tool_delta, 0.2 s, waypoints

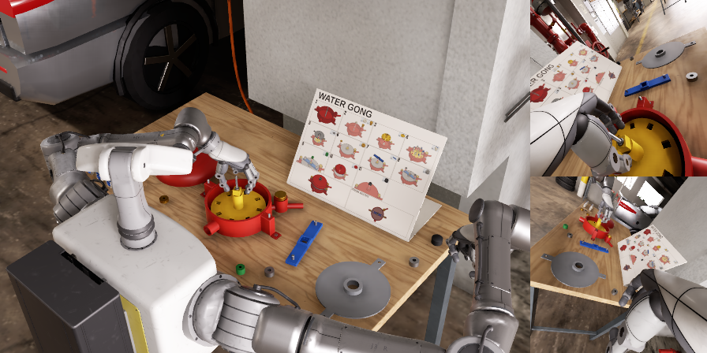R 409 1099 1037, 0 100 0, -42 0 91, 24, tips 15 23 122, 17 78 124, 7 47 80, -11 44 72. L -119 1170 1433, 2 100 1, -100 2 3, 42, tips 14 -22 134, 26 -79 135, 7 -80 135, -11 -43 71. Base. Camera 1273, -2 62 78, 100 3 0

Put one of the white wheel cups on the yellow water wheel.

R500500500t499500500i500500500m500500500r500500500 L493505456500500496501t500500500i500500500m500499500r500500499 B500500500
